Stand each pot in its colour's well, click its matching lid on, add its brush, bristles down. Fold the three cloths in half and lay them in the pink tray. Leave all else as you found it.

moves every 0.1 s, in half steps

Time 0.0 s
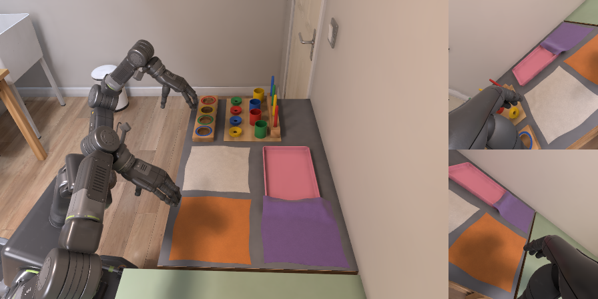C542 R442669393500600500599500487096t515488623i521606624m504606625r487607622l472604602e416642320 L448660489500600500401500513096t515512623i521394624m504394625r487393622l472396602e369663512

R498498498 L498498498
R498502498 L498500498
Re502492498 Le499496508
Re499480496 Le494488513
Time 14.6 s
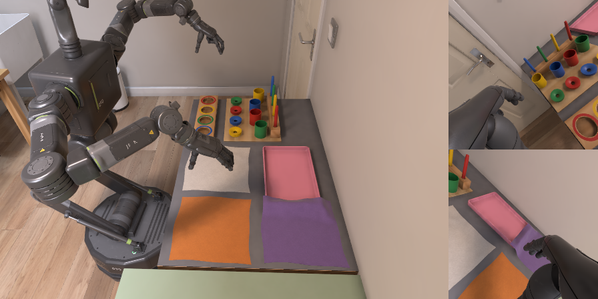C542 R479668422500600500599500512096t515488623i521606624m504606625r487607622l472604602e391630373 L471660604500600500401500513096t515512623i524395624m506394625r490460568l479462563e377622640

hold
L505500495500498500500t500499500r500500498
L515506492500494500500l500500499
L532516488500490500500t500498501i500502501m500501500
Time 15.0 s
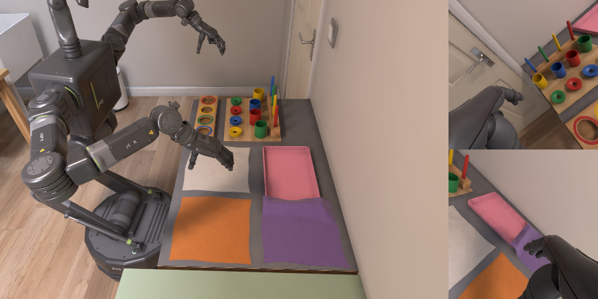C542 R479668422500600500599500512096t515488623i521606624m504606625r487607622l472604602e391630373 L473661603500600500401500511096t515511623i524395624m506394625r490460566l478461560e379624640

L545522484500486500500i500501501m500502500
L560528478500480500500t500498501i500503501m500504500
L570536473502476500500
L579540469502474500500t500497501i500502500m500504500
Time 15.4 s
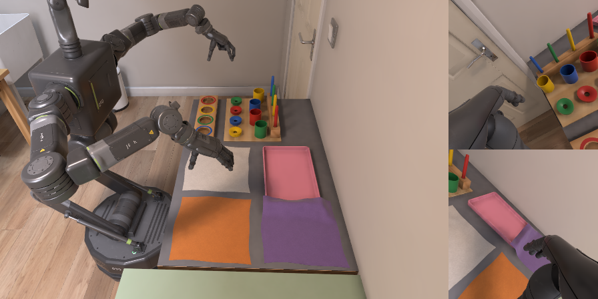C542 R479668422500600500599500512096t515488623i521606624m504606625r487607622l472604602e391630373 L485667599499600499400499498096t515510624i524399626m506397625r490460566l478461560e395639637

L581540469502472498500t500492502l501500499
L581540469500472498500t500498500i500498499l501500500
L581540469500472498500t500498500i500498499m500502500
L581540469502472500500t500499499m500504500
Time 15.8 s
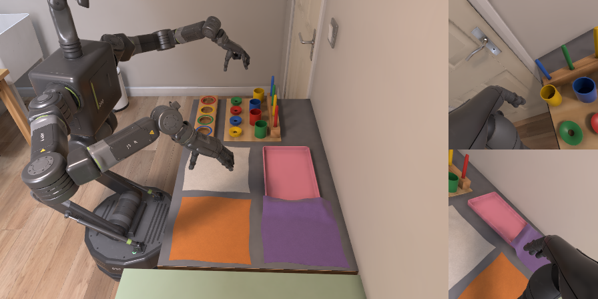C542 R479668422500600500599500512096t515488623i521606624m504606625r487607622l472604602e391630373 L505677592499600499403499475087t515505625i523404627m506401625r490460566l479461560e415653626

L579540469502474500500i500497498e576528436
L579540469502474498500t500496500i500502498m500504500e568520435
L577542472503476496500t500492501i500497499m500504500r500500499l500500499
L568544479502482498500t500498500i500494498m500502500r500500501l500500499
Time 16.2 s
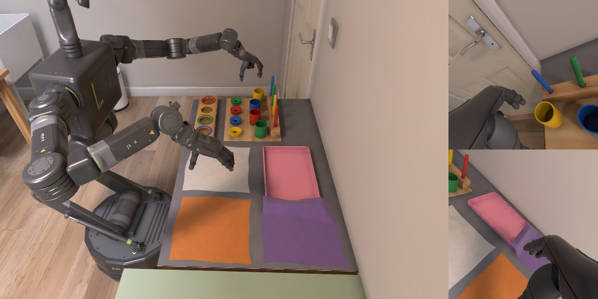C542 R479668421500600500599500512096t515488623i521606624m504606625r487607622l472604602e390630373 L522687586499600500409499458079t515499625i523403626m506406625r490460565l479461559e430659612

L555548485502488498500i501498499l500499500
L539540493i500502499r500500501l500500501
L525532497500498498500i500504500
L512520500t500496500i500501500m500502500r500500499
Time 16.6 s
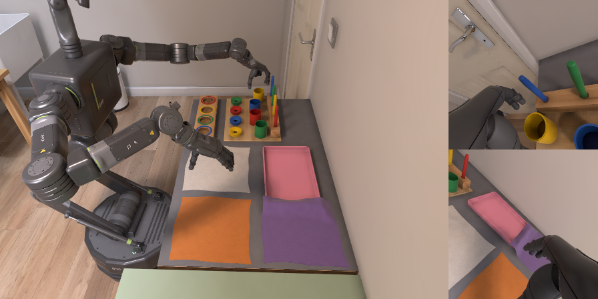C542 R479668421500600500599500512096t515488623i521606624m504606625r487607622l472604602e390630373 L530695584499600500411499454080t515500624i523404626m506406625r490460567l479461560e435661603

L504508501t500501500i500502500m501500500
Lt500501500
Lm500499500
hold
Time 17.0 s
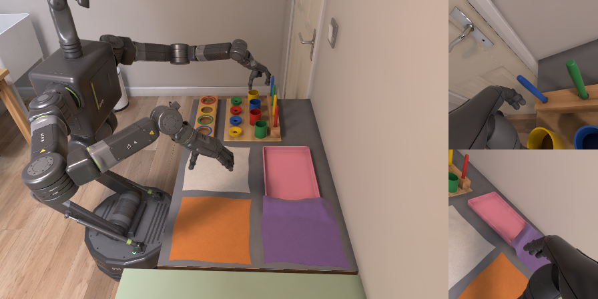C542 R479668421500600500599500512096t515488623i521606624m504606625r487607622l472604602e390630373 L530696584500600500411500454079t515500625i523406625m506406625r490460566l479461560e436662603

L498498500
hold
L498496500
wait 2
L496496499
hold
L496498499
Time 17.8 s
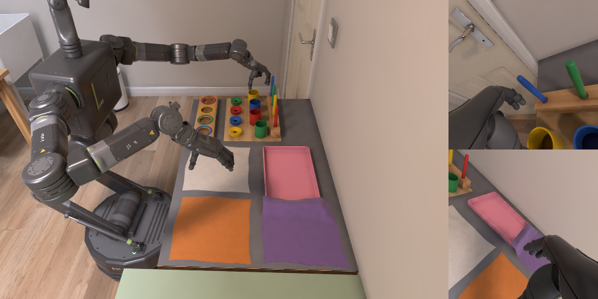C542 R479668421500600500599500512096t515488623i521606624m504606625r487607622l472604602e390630373 L530695584500600500411500455079t515500625i523406625m506406625r490460566l479461560e436662603

L486502496
L475506490
L469510488
L468518485
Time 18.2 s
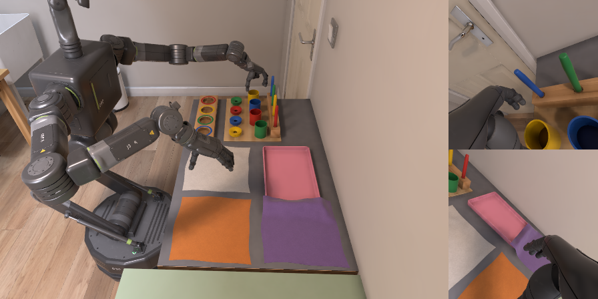C542 R479668421500600500599500512096t515488623i521606624m504606625r487607622l472604602e390630373 L526697582500600500411500454079t515500625i523406625m506406625r490460566l479461560e433663605

L477530491
L490538497
L496538499
L498530500
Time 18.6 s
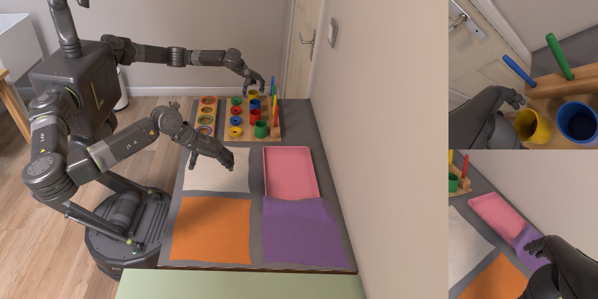C542 R479668421500600500599500512096t515488623i521606624m504606625r487607622l472604602e390630373 L523705581500600500411500455079t515500625i523406625m506406625r490460566l479461560e431667606

L498514500
hold
hold
Lt500498500i500502500m500503500
Lt500496500i500505500m500505500
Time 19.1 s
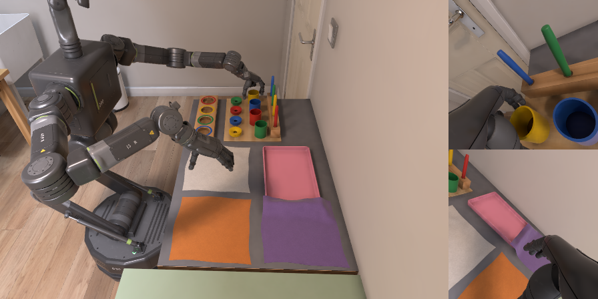C542 R479668421500600500599500512096t515488623i521606624m504606625r487607622l472604602e390630373 L523707581500600500411500454078t515500625i523406625m506407625r490460566l479461560e430668606

Lt500496500m500505500
Lt500496500i500505500m500505500
Lt500496500i500505500m500505500
Lt500496500i500505500m500505500
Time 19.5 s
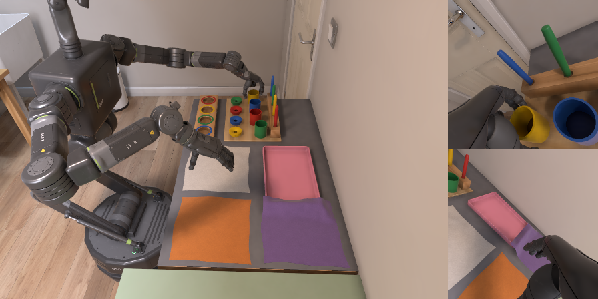C542 R479668421500600500599500512096t515488623i521606624m504606625r487607622l472604602e390630373 L523707581500600500411500454068t515496625i523412625m506413625r490460566l479461560e430668606

Lt500496500i500505500m500505500
Lt500496500i500505500m500505500
Lt500496500i500505500m500505500
Lt500496500i500505500m500505500
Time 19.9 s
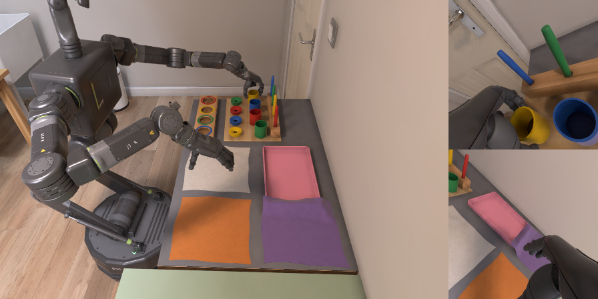C542 R479668421500600500599500512096t515488623i521606624m504606625r487607622l472604602e390630373 L523707581500600500411500454056t515490625i523419625m506420625r490460566l479461560e430668606

Lt500496500i500505500m500505500
Lt500496500i500505500m500505500
Lt500501500i500501500m500505500
Lt500496500i500502500m500501500l500500499
Lt501486498i500505499m500504498r500499498l500500498
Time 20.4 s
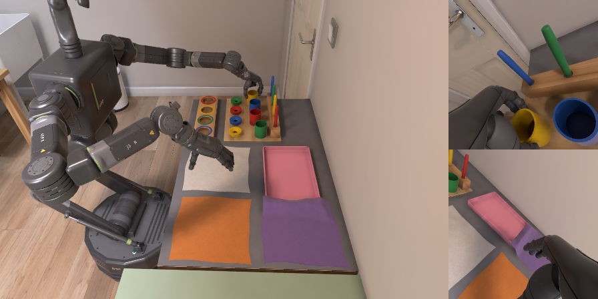C542 R479668421500600500599500512096t515488623i521606624m504606625r487607622l472604602e390630373 L523707581500600500411500454050t515489625i523423626m506425626r490460566l478461560e430668606

Lt501477496i499509498m500507497r500500497l501500497
Lt501477496i499511498m500509497r500500497
Lt501478496i499513498m500512497r500500497l501499497
Lr500500497
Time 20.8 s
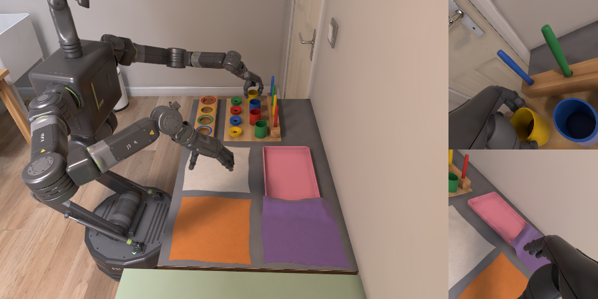C542 R479668421500600500599500512096t515488623i521606624m504606625r487607622l472604602e390630373 L523707581500600500411500454046t515486624i524424625m506425625r490460562l479460556e430668606

Lr500500497l501499498
Lr500500497l500500498
L498496502
L498484502r500499497l500500498
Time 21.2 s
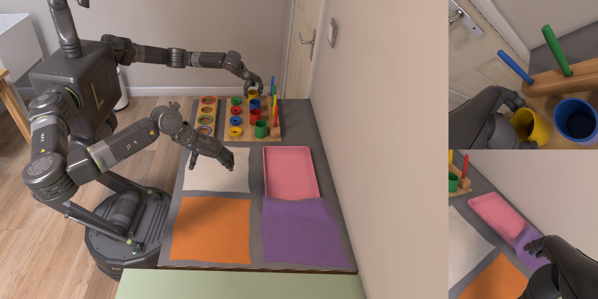C542 R479668421500600500599500512096t515488623i521606624m504606625r487607622l472604602e390630373 L523706581500600500411500454046t515486624i524424625m506425625r490460559l479460554e430668606

L498470500
L498452500e507478505
L492444499500502500500r499499499l500499499
L473446492500506500500
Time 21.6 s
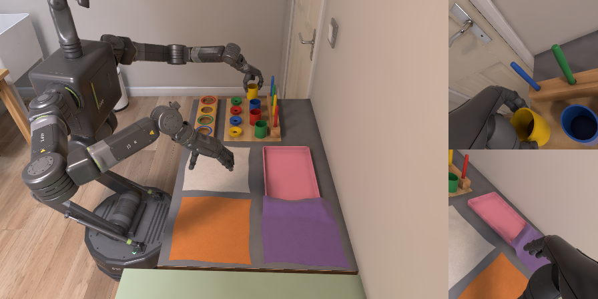C542 R479668421500600500599500512096t515488623i521606624m504606625r487607622l472604602e390630373 L522697581500600500411500455046t515486624i524424625m506425625r490459557l478459552e431664607

L450460483500510500500
L428476478500512500500t502478496r500498499l500499499
L413490472500516500500
L409496471500518500500
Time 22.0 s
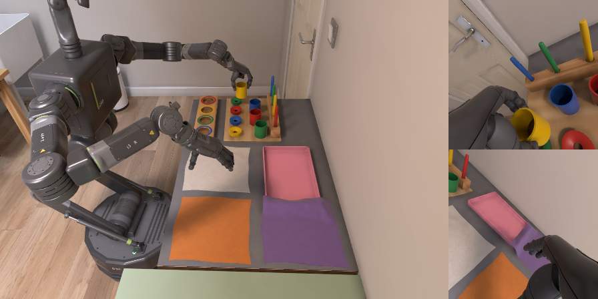C542 R479668422500600500599500512096t515488623i521606624m504606625r487607622l472604602e390630373 L506693575501600500406501465046t516486624i524424625m506425625r490457556l478458551e424663615

L407498471500518502500
L407498469500518502500e456486540
L407498469500518502500
L407496469500518502500
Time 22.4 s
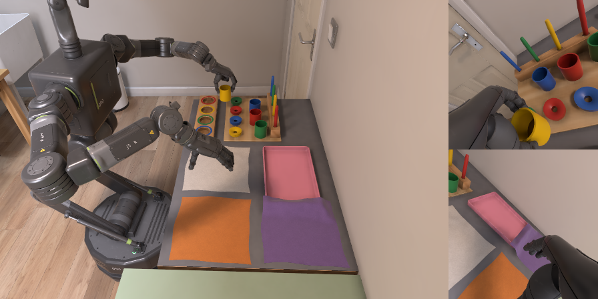C542 R479668421500600500599500512096t515488623i521606624m504606625r487607622l472604602e390629373 L490692570501600501403501476046t516486624i524424625m506425625r490457556l478458551e415661623

L407500469498518502500
L419506474498514502500
L432514478500510502500
L452522485500508502500
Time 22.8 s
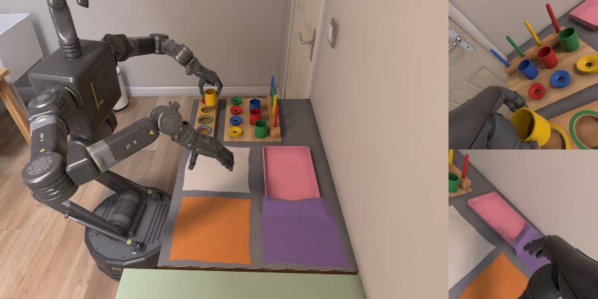C542 R479668422500600500599500512096t515488623i521606624m504606625r487607622l472604602e391629373 L471694564500600500401500487046t516486624i524424625m506425625r490457556l478458551e408659628

L467526491
L478522495
L488516498
L494508499
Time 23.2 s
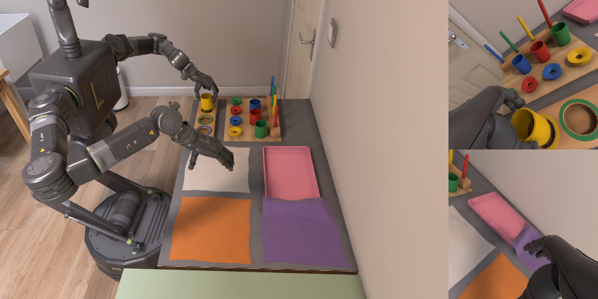C542 R479668422500600500599500512096t515488623i521606624m504606625r487607622l472604602e391629373 L467699563500600500401500488046t516486624i524424625m506425625r490457556l478458551e405659630

hold
hold
hold
L498506500
L496514497
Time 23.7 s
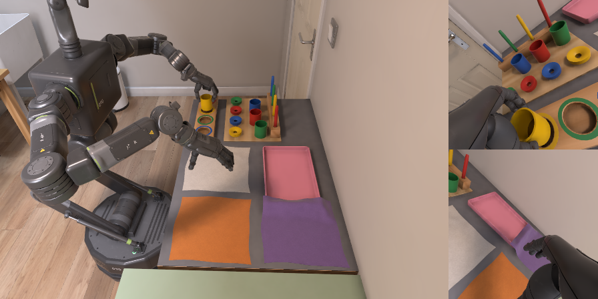C542 R479668421500600500599500512096t515488623i521606624m504606625r487607622l472604602e391629373 L467700563500600500401500488046t516486624i524424625m506425625r490457556l478458551e404659630

L496518497
L498518500500500498500
L500520502
L500520502
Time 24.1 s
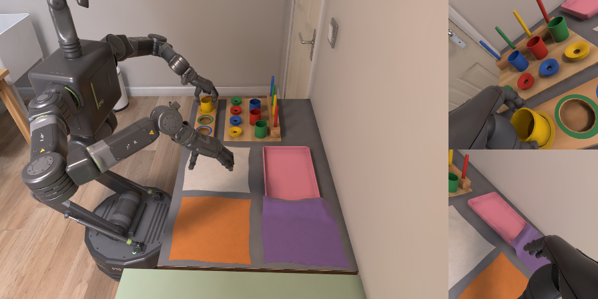C542 R479668421500600500599500512096t515488623i521606624m504606625r487607622l472604602e391629373 L467704563500600500401500488046t516486624i524424625m506425625r490457556l478458551e404661629

L498518500
L498512498
L498506500
hold
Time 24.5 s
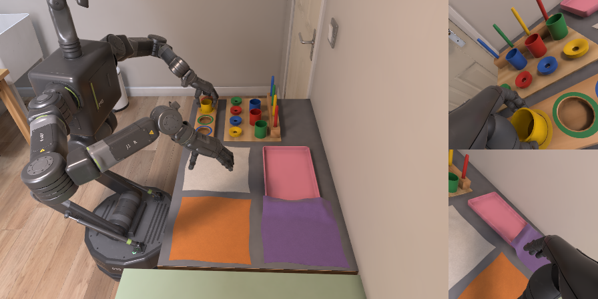C542 R479668421500600500599500512096t515488623i521606624m504606625r487607622l472604602e391629373 L467707563501600500401501488046t516486624i524424625m506425625r490457556l478458551e403662629

hold
Lt501483498i498510499m500508499
Lt500494500i499503500m500503500
Lt500501500i500499500m500499500
Lt500501500
Lt500501500i500498500m500498500
Lt500502500i500498500m500498500
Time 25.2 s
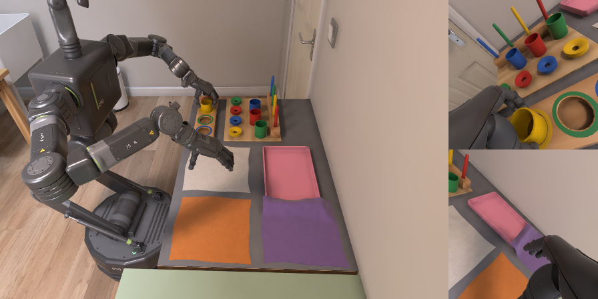C542 R479668421500600500599500512096t515488623i521606624m504606625r487607622l472604602e391630373 L467707563500600500401500488051t515488624i524422626m506423625r490457556l478458551e403662629

R498498500 L500500500t500505500i500493500m500493500r500501501l500501501
Lt500510500i500489500m500488500r500501502
Lt500510500i500487500m500486500r500502506l501502505
Lm500491500r500501504l501501503
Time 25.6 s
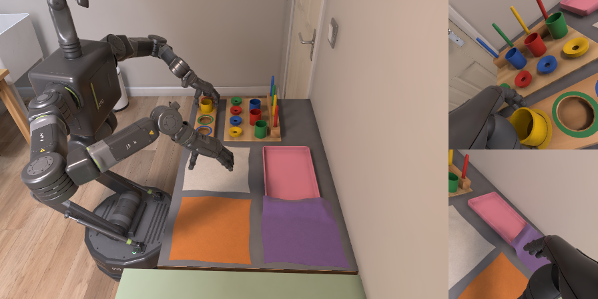C542 R479668421500600500599500512096t515488623i521606624m504606625r487607622l472604602e390629373 L467708563500600500401500488071t515497625i524411626m506411625r490458558l478460553e403662629

Lr500501507l501501506
Lr500501505
Lr500501503l500501504
Lr500500502
Lt500499500r500500501
hold
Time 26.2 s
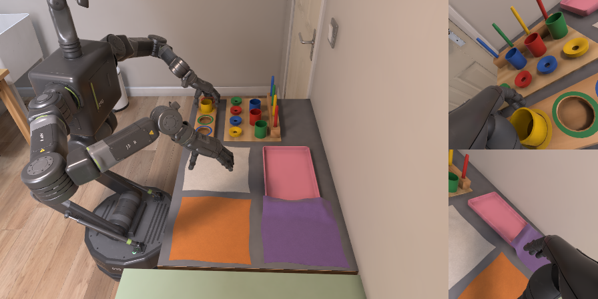C542 R479668421500600500599500512096t515488623i521606624m504606625r487607622l472604602e390629373 L467708563500600500401500488078t515500624i524407626m506407625r490460566l478461560e403662629

hold
L498484500
L498468500
L500452500
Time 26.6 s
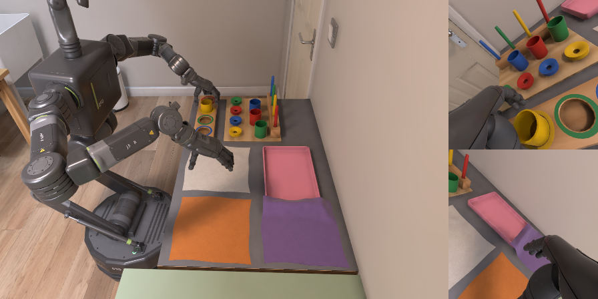C542 R479668421500600500599500512096t515488623i521606624m504606625r487607622l472604602e390629373 L467705563500600500401500488077t515499624i524407626m506407625r490460566l478461560e403661629

L504444501
L522448499500498500500
L547462498e537504481
L571484496500496500500e547514470
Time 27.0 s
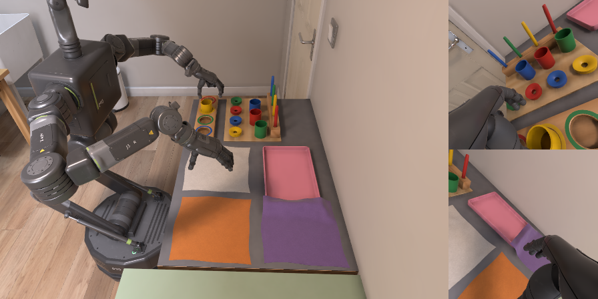C542 R479668421500600500599500512096t515488623i521606624m504606625r487607622l472604602e390630373 L474694563500600500401500487077t515499624i524407626m506407625r490460566l478461560e408660627

L589500496500496500500
L595510497500496500500
L595512497500496500500
L596510495500494498500
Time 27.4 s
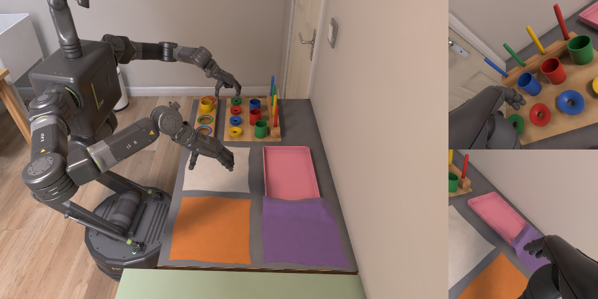C542 R479668421500600500599500512096t515488623i521606624m504606625r487607622l472604602e390630373 L494696562499600500401499483077t515499624i524407626m506407625r490460566l478461560e419665619

L595510497500494498500
L593510497500496498500
L591510497500496498500
L581512497
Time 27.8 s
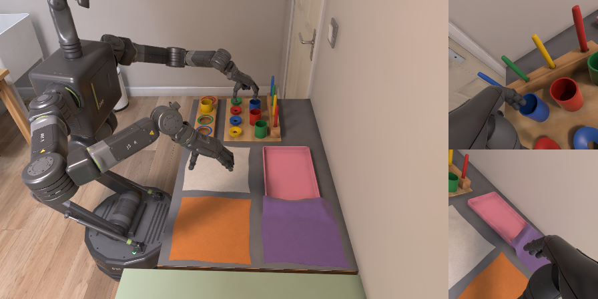C542 R479668421500600500599500512096t515488623i521606624m504606625r487607622l472604602e390630373 L514699561499600500402499480077t515499624i524407626m506407625r490460566l478461560e430667607

L567516497500498498500
L547518498
L529518498501498496500
L514512500
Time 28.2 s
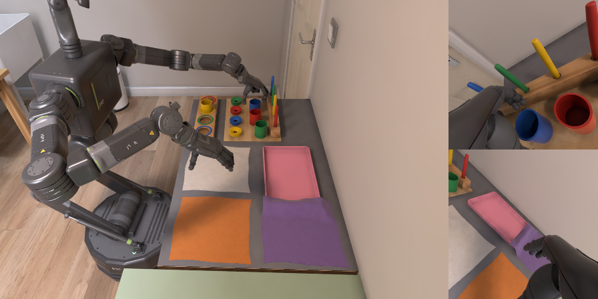C542 R479668421500600500599500512096t515488623i521606624m504606625r487607622l472604602e390630373 L524703560500600500402500479077t515499624i524407626m506407625r490460566l478461560e435668600

hold
hold
hold
hold
L498508502e500496502
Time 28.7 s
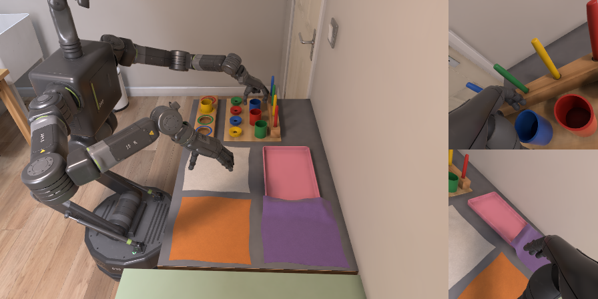C542 R479668421500600500599500512096t515488623i521606624m504606625r487607622l472604602e390630373 L524703560501600500402501479077t515499624i524407626m506407625r490460566l478461560e435668599

L498516502
L498516502500500502500
L498514500
hold
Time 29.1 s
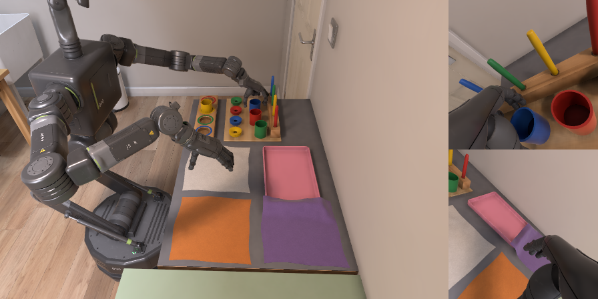C542 R479668421500600500599500512096t515488623i521606624m504606625r487607622l472604602e390629373 L524707560499600500402499479077t515499624i524407626m506407625r490460566l478461560e435668599

hold
hold
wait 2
L499496504
hold
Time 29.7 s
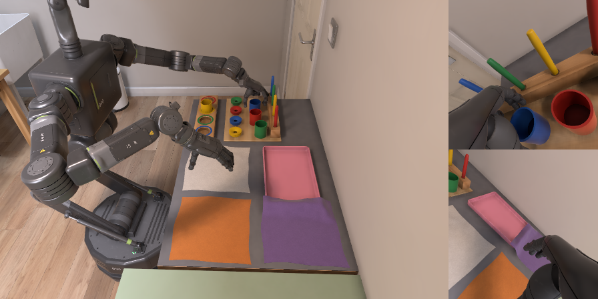C542 R479668421500600500599500512096t515488623i521606624m504606625r487607622l472604602e390629373 L524707561499600500402500479077t515499624i524407626m506407625r490460566l478461560e434668599

hold
L498498500
hold
Lt500497500i500502500m500503500
Lt500495500i500504500m500505500
Lt500495500m500505500
Lt500495500i500504500m500505500
